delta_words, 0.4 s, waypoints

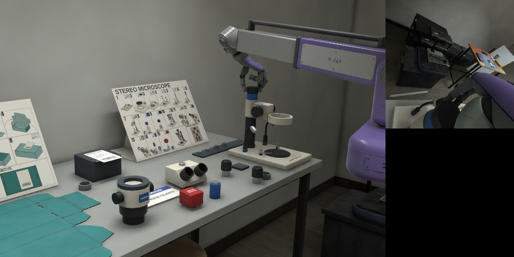R 248 261 1724, 0 100 0, 98 0 17, 45, tips 15 17 122, 25 76 123, 7 77 123, -8 30 72, -17 30 61. Base. Camera 530, 1 24 97, 100 -3 0

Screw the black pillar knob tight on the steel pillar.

R right 1 ccw 54 open 10t500496500i499505500m500505500r500502505l500501505 B501500500
